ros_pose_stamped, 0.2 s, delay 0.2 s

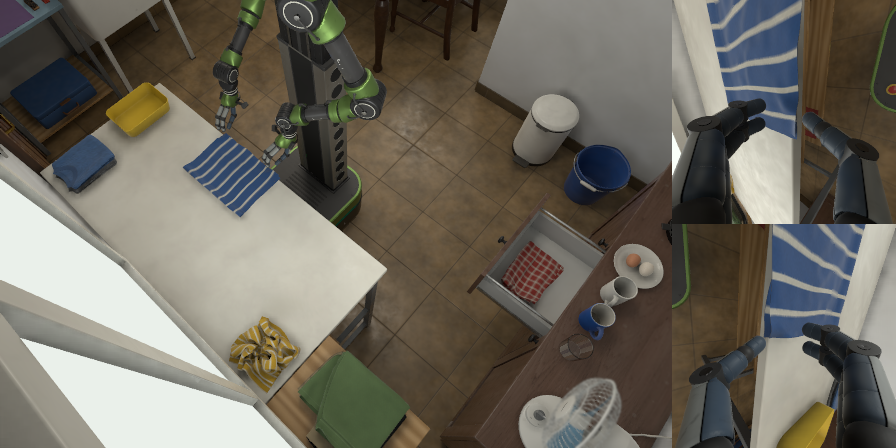R 244 -176 291, 66 21 -72, 68 24 69, 40, tips 0 -29 145, 12 28 146, -12 28 146. L 234 96 289, 68 -13 -72, -71 12 -69, 40, tips 0 30 145, 12 -28 146, -12 -28 146. Base. Camera 753 989 1827, -29 -31 -91, -68 73 -3
right_pose: {position: {x: 0.2437, y: -0.1763, z: 0.2910}, orientation: {x: 0.540, y: 0.754, z: 0.300, w: 0.223}}
right_gripper: {position: 0.0401}
right_thumb: {thumb_x: 0.0000, thumb_y: -0.0292, thumb_z: 0.1454}
right_index: {index_x: 0.0115, index_y: 0.0281, index_z: 0.1463}
right_middle: {middle_x: -0.0115, middle_y: 0.0280, middle_z: 0.1464}
left_pose: {position: {x: 0.2337, y: 0.0963, z: 0.2891}, orientation: {x: -0.598, y: 0.710, z: -0.290, w: 0.233}}
left_gripper: {position: 0.0404}
left_thumb: {thumb_x: 0.0000, thumb_y: 0.0295, thumb_z: 0.1455}
left_index: {index_x: 0.0115, index_y: -0.0279, index_z: 0.1465}
left_middle: {middle_x: -0.0115, middle_y: -0.0281, middle_z: 0.1464}
base: {forward: 0.0000, left: 0.0000, turn_left: 0.000}

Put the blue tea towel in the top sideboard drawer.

right_pose: {position: {x: 0.2283, y: -0.1840, z: 0.3109}, orientation: {x: 0.508, y: 0.810, z: 0.244, w: 0.166}}
right_gripper: {position: 0.0478}
right_thumb: {thumb_x: 0.0000, thumb_y: -0.0331, thumb_z: 0.1454}
right_index: {index_x: 0.0115, index_y: 0.0319, index_z: 0.1463}
right_middle: {middle_x: -0.0115, middle_y: 0.0318, middle_z: 0.1464}
left_pose: {position: {x: 0.2110, y: 0.0823, z: 0.3081}, orientation: {x: -0.687, y: 0.655, z: -0.248, w: 0.195}}
left_gripper: {position: 0.0479}
left_thumb: {thumb_x: 0.0000, thumb_y: 0.0332, thumb_z: 0.1455}
left_index: {index_x: 0.0115, index_y: -0.0318, index_z: 0.1465}
left_middle: {middle_x: -0.0115, middle_y: -0.0320, middle_z: 0.1464}
